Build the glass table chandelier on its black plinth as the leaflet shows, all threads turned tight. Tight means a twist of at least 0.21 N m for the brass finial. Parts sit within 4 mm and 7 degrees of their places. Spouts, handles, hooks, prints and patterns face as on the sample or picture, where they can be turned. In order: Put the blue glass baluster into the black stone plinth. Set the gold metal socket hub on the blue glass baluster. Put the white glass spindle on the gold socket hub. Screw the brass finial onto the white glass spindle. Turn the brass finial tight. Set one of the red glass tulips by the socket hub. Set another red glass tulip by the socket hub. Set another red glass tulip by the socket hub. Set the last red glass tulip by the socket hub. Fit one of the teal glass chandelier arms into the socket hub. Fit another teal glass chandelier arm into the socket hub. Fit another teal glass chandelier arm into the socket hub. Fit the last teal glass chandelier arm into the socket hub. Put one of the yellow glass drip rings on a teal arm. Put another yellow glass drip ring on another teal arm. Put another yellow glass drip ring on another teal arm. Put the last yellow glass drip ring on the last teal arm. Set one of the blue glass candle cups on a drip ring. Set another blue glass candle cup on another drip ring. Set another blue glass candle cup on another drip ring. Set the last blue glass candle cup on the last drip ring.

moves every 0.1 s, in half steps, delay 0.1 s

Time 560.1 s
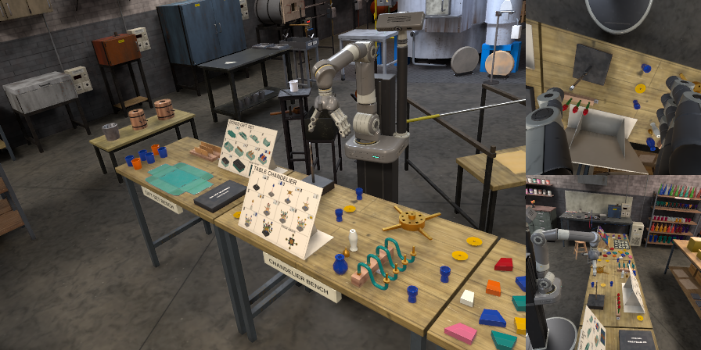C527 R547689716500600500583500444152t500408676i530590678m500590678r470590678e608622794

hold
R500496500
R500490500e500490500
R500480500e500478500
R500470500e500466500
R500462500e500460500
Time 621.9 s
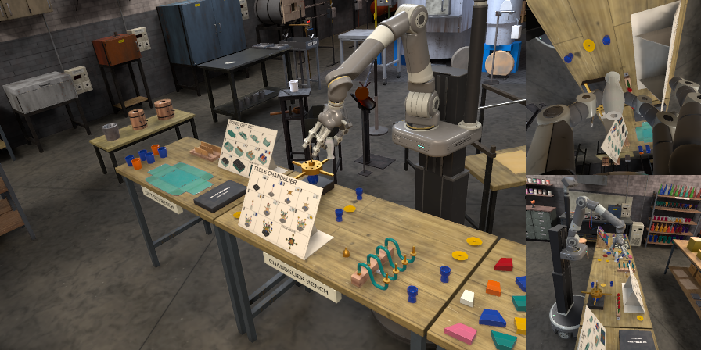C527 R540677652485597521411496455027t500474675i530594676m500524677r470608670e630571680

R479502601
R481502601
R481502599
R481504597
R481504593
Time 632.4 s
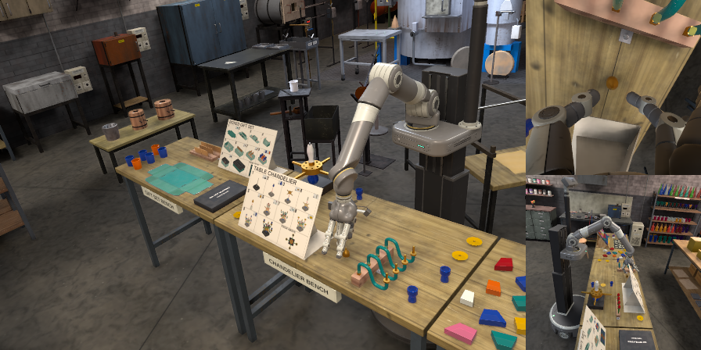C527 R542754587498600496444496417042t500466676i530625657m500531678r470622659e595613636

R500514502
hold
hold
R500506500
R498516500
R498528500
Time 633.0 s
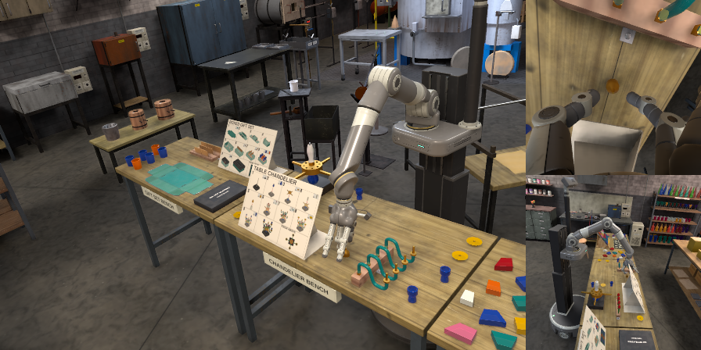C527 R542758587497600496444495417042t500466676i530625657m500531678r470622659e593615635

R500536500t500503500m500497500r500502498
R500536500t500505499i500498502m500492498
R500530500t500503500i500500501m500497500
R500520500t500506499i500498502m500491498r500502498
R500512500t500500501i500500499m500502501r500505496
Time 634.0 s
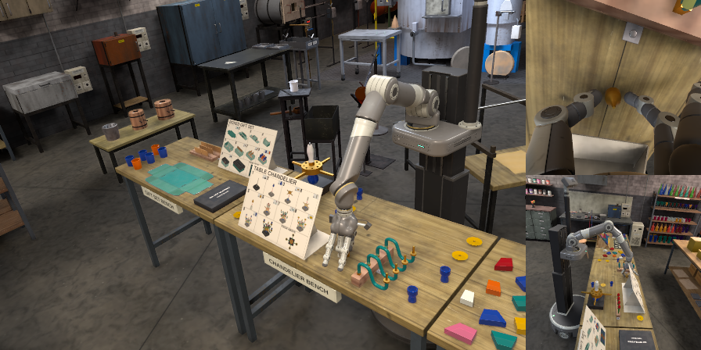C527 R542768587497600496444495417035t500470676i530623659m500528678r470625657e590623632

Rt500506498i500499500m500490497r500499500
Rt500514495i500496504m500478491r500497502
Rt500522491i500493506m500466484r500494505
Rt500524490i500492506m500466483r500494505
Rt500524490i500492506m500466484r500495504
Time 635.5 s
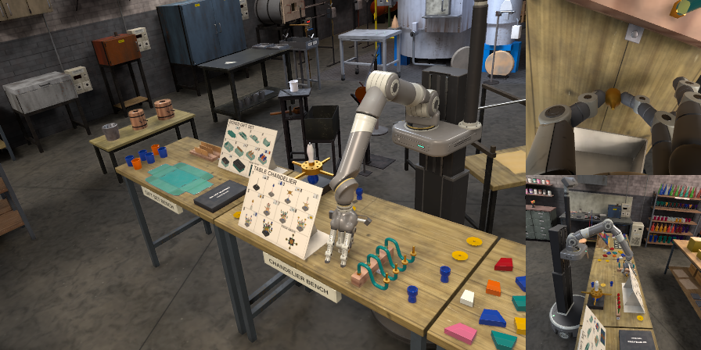C527 R543761590497600496446495416021t500476675i530599675m500520676r470608670e592615637

R516448579500484500500
R516450587502482498500
R518452591502482498500
R516452591502482498500
R517452593502480498500
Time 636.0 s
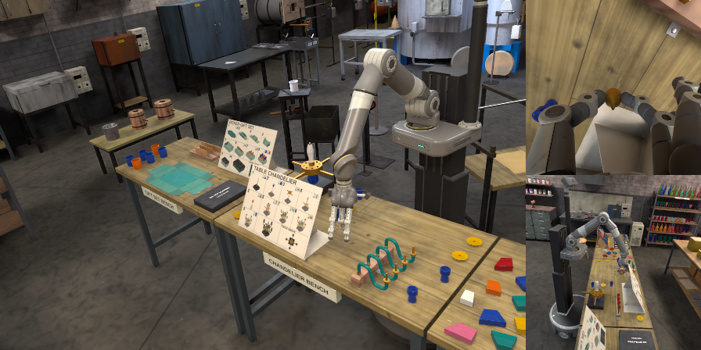C527 R547749611498600495459495409021t500476675i530598675m500520676r470608670e593600651

R516454591502480500500e523450563
R514456591502482500500e525454561
R510456592502482498500e523458565
R505454594502480498500e525462567
R501454594502480498500e529466567
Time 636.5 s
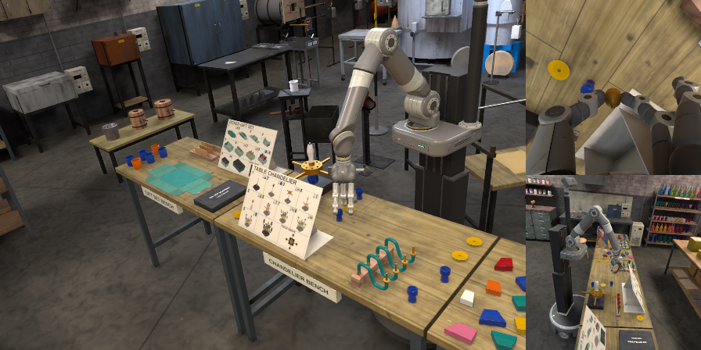C527 R551735639499600495479495402021t500476675i530598675m500520676r470608670e601583674

R499454594500480498500e529468563
R493454592500480498500e531472557
R487454593502482500500e531478551
R482454591502482500500
R478454589502480498500
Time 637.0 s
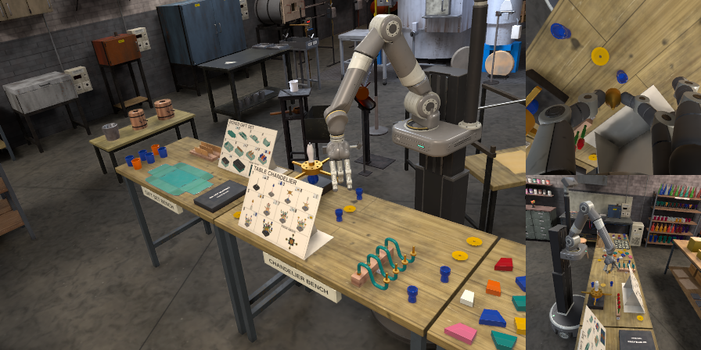C527 R549722666499600495498495400021t500476675i530598675m500520676r470608670e610576690

R474454589502480498500
R470454590502482500500
R466454588500482500500
R464456586500480500500
R462458584502480500500
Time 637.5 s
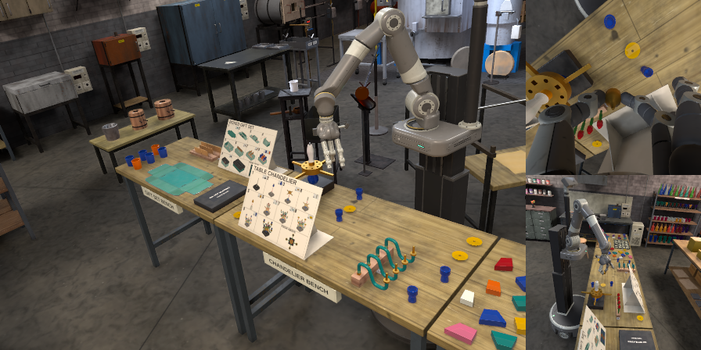C527 R542710688501600495515495401021t500476675i530598675m500520676r470608670e614574698

R462458582502482500500
R464460580500484500500
R464464578500484500500
R464466576502482500500
R465470572502484500500
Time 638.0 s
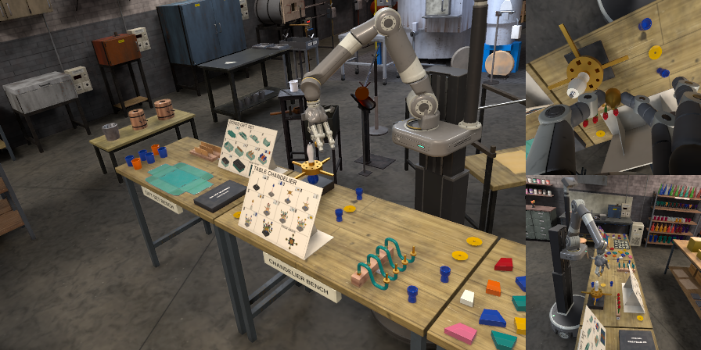C527 R532698711502600495533495406021t500476675i530598675m500520676r470608670e613575704

R471480565500486500500
R478494547500490500500
R489510523
R496514506
hold
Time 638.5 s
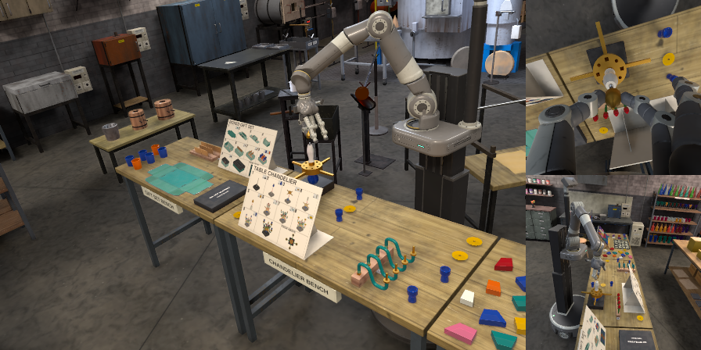C527 R525695726503600495543494410021t500476675i530598675m500520676r470608670e608578710

hold
hold
R502502498502498502500
R502504498
R502506500504500502500
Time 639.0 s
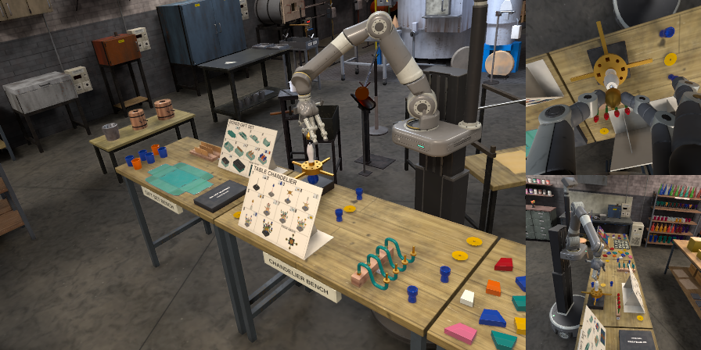C527 R525696726502600496544496410021t500476675i530598675m500520676r470608670e608578709

R500508502506500504500
R500510500
R502510498
R500510500
R500510500
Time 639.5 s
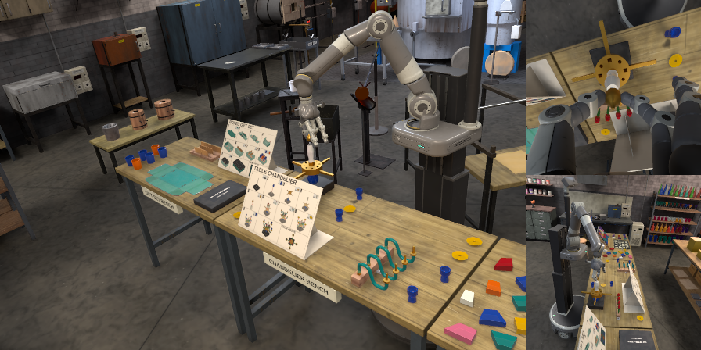C527 R526699726500600499544499410021t500476675i530598675m500520676r470608670e608577709

R500510500t500524489m500467485
R500510500
R500508500
R500508500
R500506500
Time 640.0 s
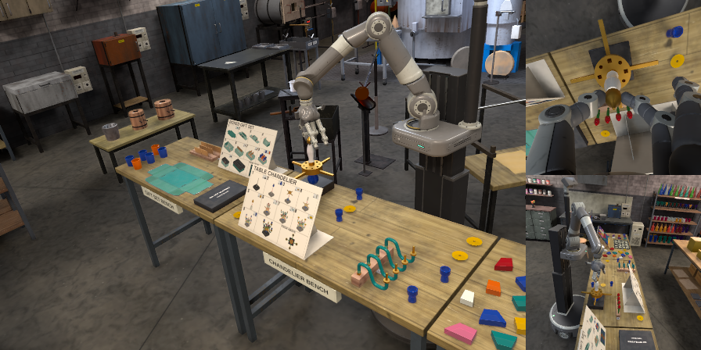C527 R525702726500600499544499410021t500477674i530598675m500521677r470608670e606578709

R502504500
R502502500
hold
hold
R502502500502546500500
R502502498502590500500
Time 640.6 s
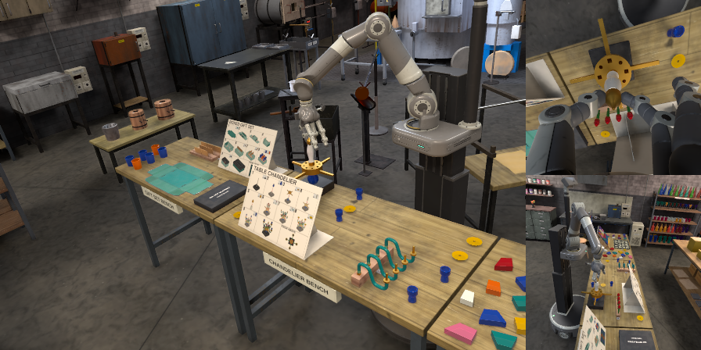C527 R525703726500600499539499408021t500477674i530598675m500521677r470608670e606578708

R502500498500602500500
R502502500500604500500
R502502500500604500500
R502502500500602498500t500522491
R502502500500602498500
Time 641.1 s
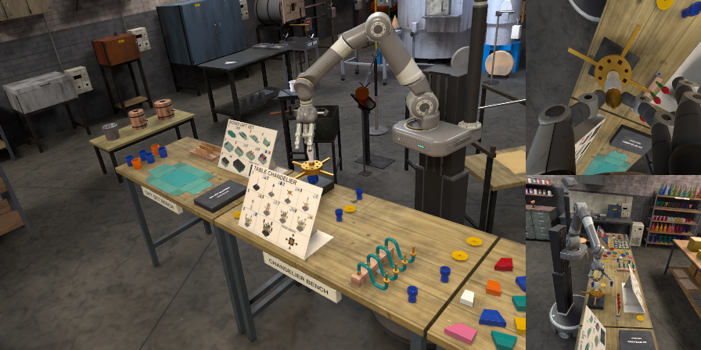C527 R525703726499600499445499417021t500477674i530598675m500521677r470608670e604579703

R502502500502604500500
R502502500502604500500
R502502500500602498500
R502502502500602498500
R502502502500604500500
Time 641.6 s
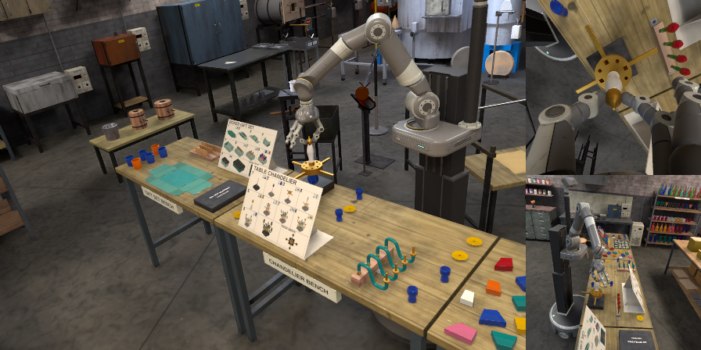C527 R525703725500600500400500492021t500477674i530598675m500521677r470608670e603579698

R502502502500604500500
R502502502500604498500
R502502502500606498500
R504502502500608500500
R504502502500608500500m500468486
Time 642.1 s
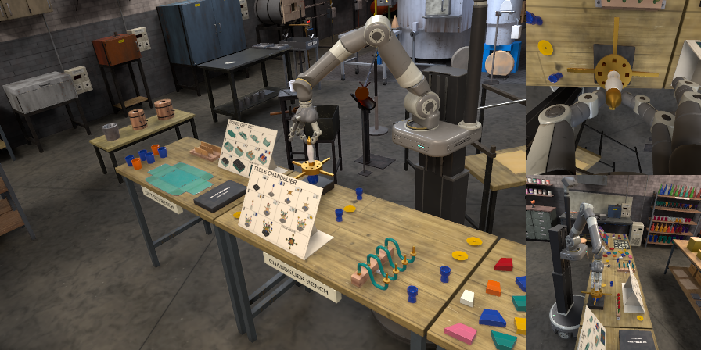C527 R525703725500600500441500580021t500477674i530598675m500521677r470608670e601580692

R504502502500608498500
R504502502500608498500
R504502502500608500500e484516459
R504502500500610500500
R504502500500614500500
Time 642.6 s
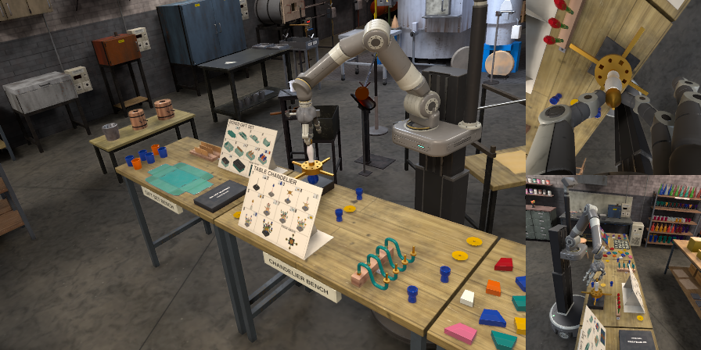C527 R525703726500600500550500587021t500477675i530598675m500521677r470608670e597584679

R504502500498614500500
R504502500500612500500
R504502498500612498500
R504502498500614498500t500521491m500470487
R504502498500614500500
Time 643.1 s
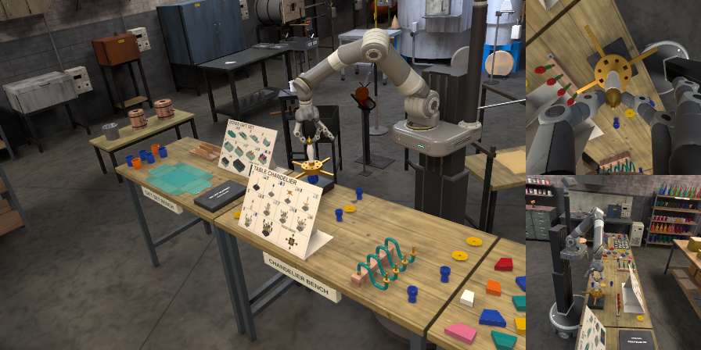C527 R525703726500600500600500506021t500476675i530598675m500521677r470608670e593591669

R504502498500612500500
R504502498500612500500
R504504500500588500500t500511496m500485495
R502502500500546500500t500501500m500499500e485534475
R502502500500514498500t500499500m500501500e489524483
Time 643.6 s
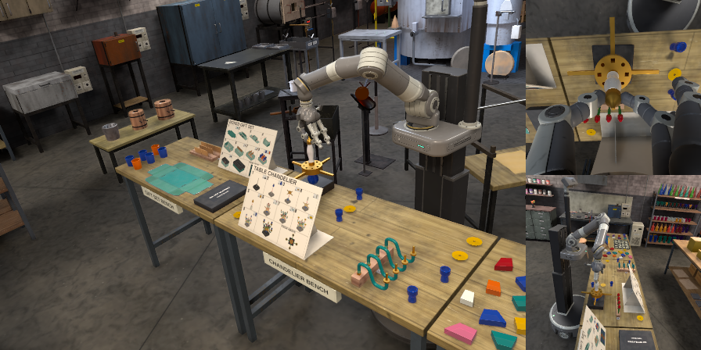C527 R525703726499600500554500416022t500476675i530598675m500521677r470608670e586605653

R502502502500502498500t500498500m500503500e491520488
Rt500497500m500503500e494514492
R500500500t500497500m500503500
Rt500497500
Ri500510494m500503500r500506496
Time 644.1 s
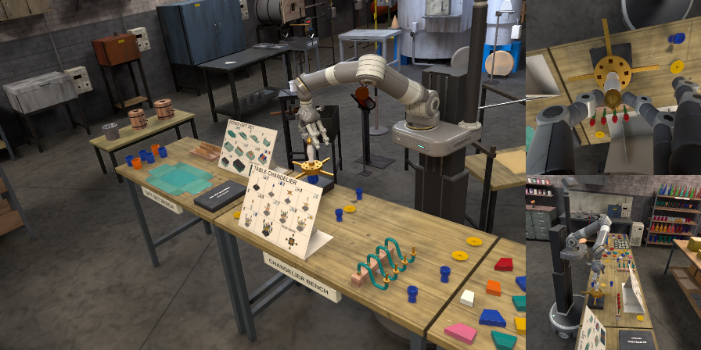C527 R525703726500600500551500414030t500472675i530598675m500525677r470608670e585608652

Rt500498500i500515491m500503500r500509493
Ri500516490r500512491
R500498500500492500500i500514490m500502501r500511491
R500500500500452500500t500499501i500511491r500508493
R500500502500410500500i500509492r500505496
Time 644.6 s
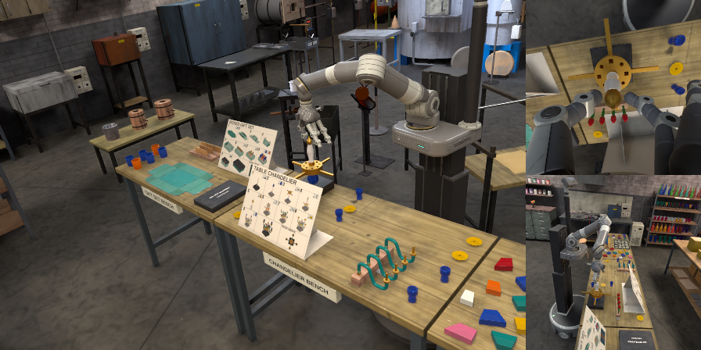C527 R525703726501600500558500418035t500470675i530617664m500528678r470621661e585607652

R500498502498392500500i500506495r500505496
R498498500498390502500
R496500498500390502500i500502499r500502498
R498500500500388500500
R498498500500388500500
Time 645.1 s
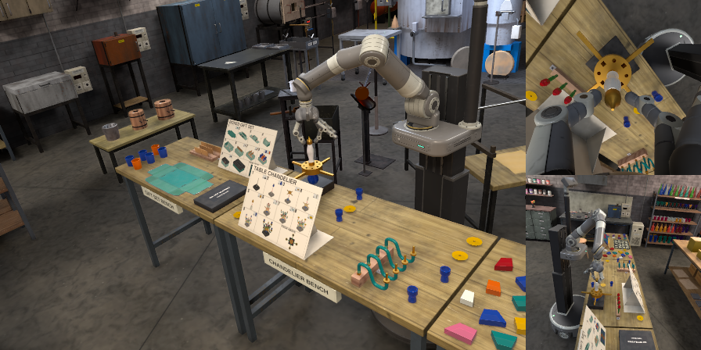C527 R525703726501600500598499520037t500469676i530624657m500529678r470623659e592592668

R498498500500390500500i500501499
R500500498500390500500
R498500498500390502500
R498500498500390500500
R500498498500390500500
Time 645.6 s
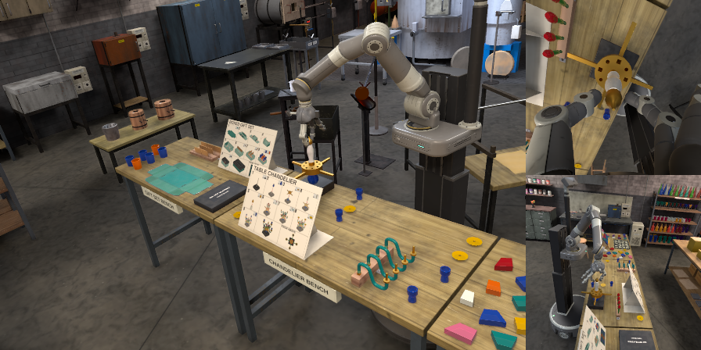C527 R524703726500600500538500592037t500469676i530623658m500529678r470623659e596585679

R500498496498390500500
R502500498498390500500
R502500500500392500500
R502500498500396500500
R500500498500396500500
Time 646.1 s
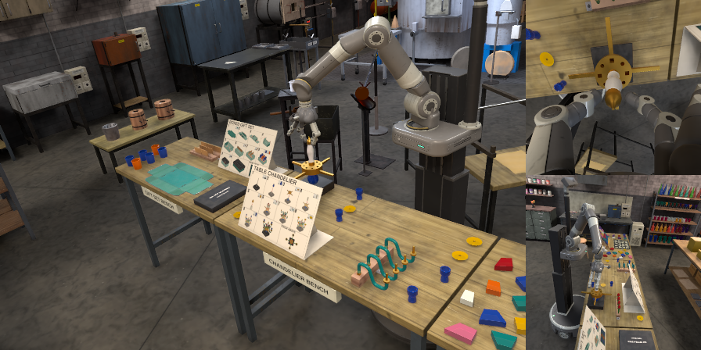C527 R524703725500600500437500578037t500469676i530623658m500529678r470623659e600581689

R502500498500394500500
R502498500500394500500
R502498500500396500500r500503497
R502500500500396500500
R502500500500398500500
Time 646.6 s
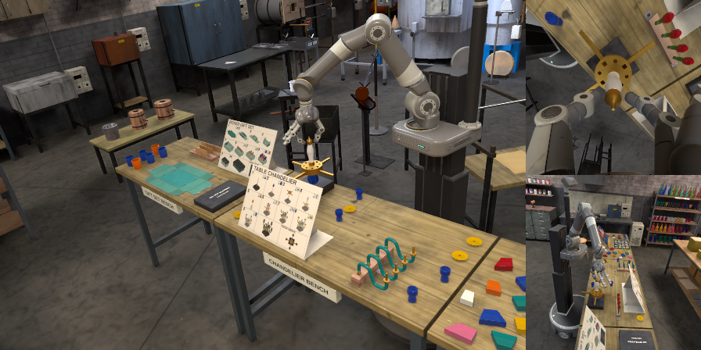C527 R525703725500600501403500476037t500469676i530623658m500529678r470623659e603579698

R502500500500400500500
R502500502500400500500
R500500502500400498500
R500500502500400498500
R500500500500400500500
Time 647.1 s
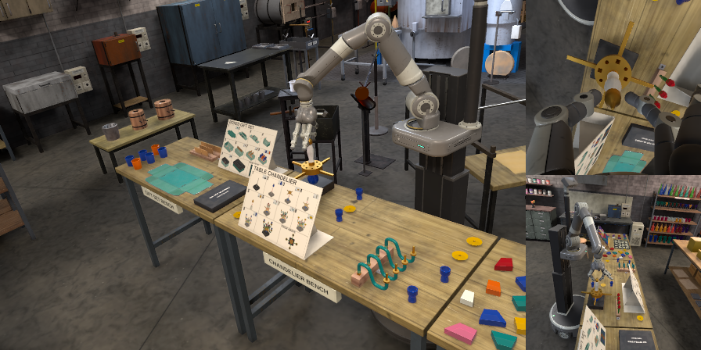C527 R525703725500600500466500406037t500469676i530623658m500529678r470622659e604579704

R500500502500400500500
R500500502500400500500t500504500m500496500r500502498
R500500502498400500500t500506500m500494500
R500500502500400500500
R498500502500430500500t500506500m500494500
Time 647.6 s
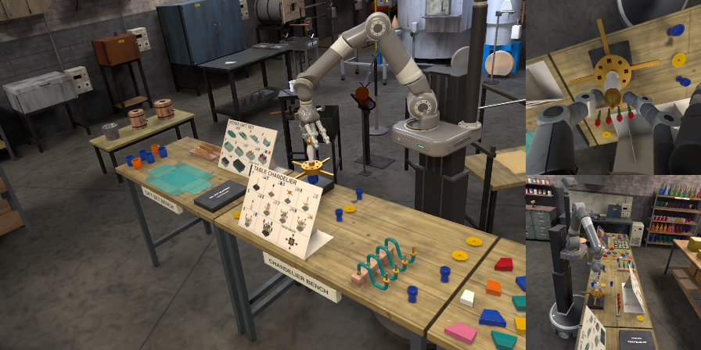C527 R525703726500600500551500414029t500473676i530623658m500525678r470622660e606579708

R500500500500474500500t500505499i500501499m500493498
R500500498500496500500t500512495i500498502m500482493r500499500
Rt500517493i500494505m500474488r500495504
R500500500500502500500t500514494i500491507m500478491r500493506
R500498498500532500500t500516494i500491507m500477491r500494504
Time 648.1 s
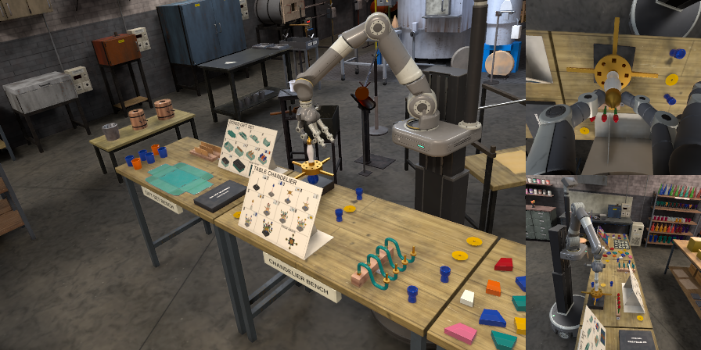C527 R525703726500600500568500427022t500476676i530619662m500521677r470615665e606579710

R500498498500574500500i500494505m500476490r500495503
R500498498500598500500t500516494i500497502r500496503
R500498500500602500500r500492505
R500498500500602500500i500498501r500493504
R500498500500602500500i500497502r500497502
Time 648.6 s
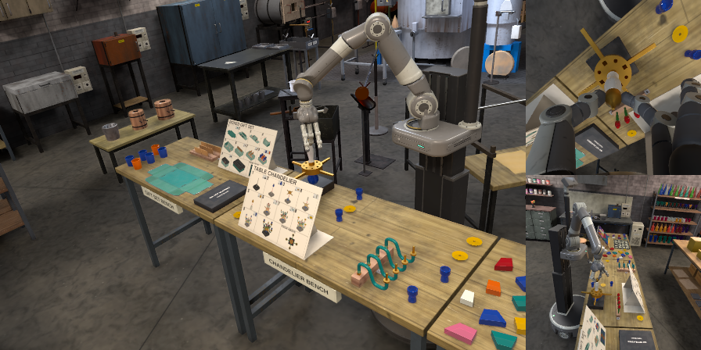C527 R525703726500600500498500400021t500476675i530609670m500521677r470606671e605579707

R500498500500602500500i500497502r500497501
R500498500502602500500i500496502r500497502
R500498500502602500500i500499501r500498501
R500498500500602500500i500499500r500497501
R500498502500602500500i500499501r500499500
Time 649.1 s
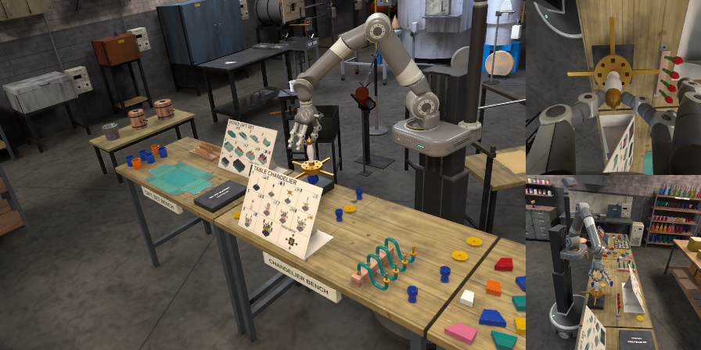C527 R525703725500600500410500456021t500476675i530606671m500521677r470601674e603579700

R500498502500602500500i500501499r500498501
R500498502500602500500r500496502
R500498502500602500500
R500498502500606500500e490506468
R502498502500608500500
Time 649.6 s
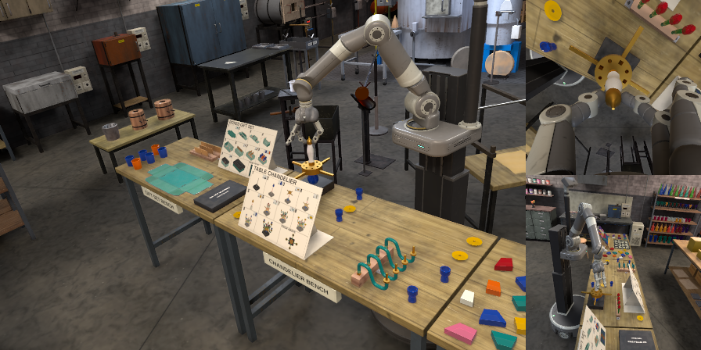C527 R525703726500600500415500553021t500476675i530603674m500521677r470597676e601580693

R502498500500606500500
R502498502500606498500
R502498500500606498500
R502498500500606500500
R502498500500610500500
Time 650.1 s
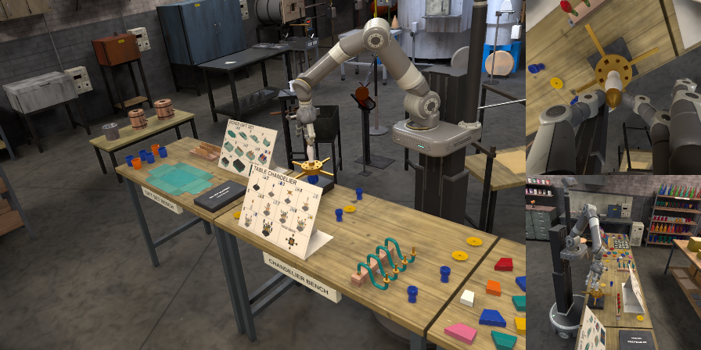C527 R525703726500600500492500600021t500476675i530603674m500521677r470596676e599582686

R502498500500612500500
R502500500500612500500
R502498498500612498500
R502498498500612498500
R502500498500612500500
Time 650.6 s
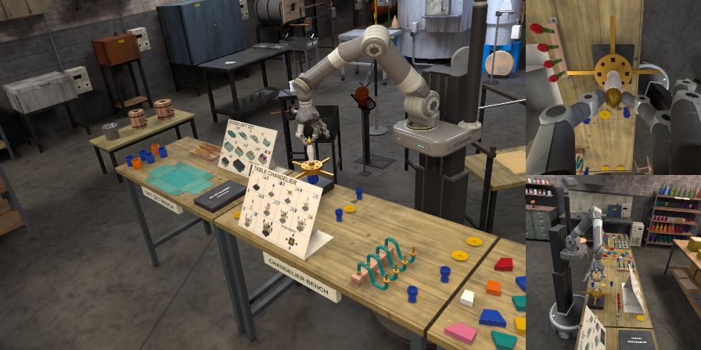C527 R525703726501600500585500553021t500476675i530602674m500521677r470596676e595587675

R502500498500612500500
R502498498500612500500
R502500498500612500500
R502500498500610500500
R502498498500612498500
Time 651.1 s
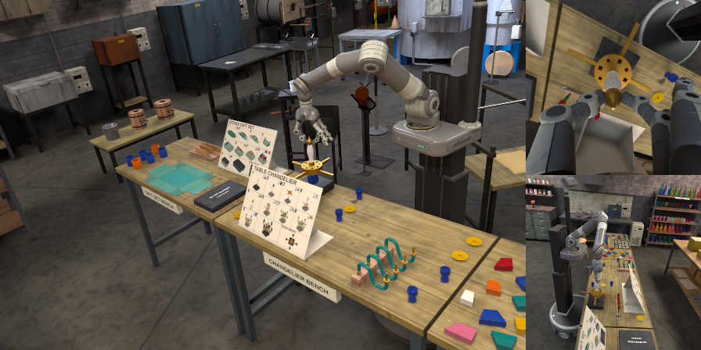C527 R525703726500600500580500440021t500476675i530602674m500521677r470596676e588601657

R502500498500598498500t500511496i500504498m500484494r500499500
R500500500500558500500t500503499i500501499m500496499r500499500e482544469
R502498500500520500500t500499500i500499500m500501500r500501500e489530481
R500498500500504500500t500498500i500499501m500502500r500501500
R500498500t500497500m500503500e496512492
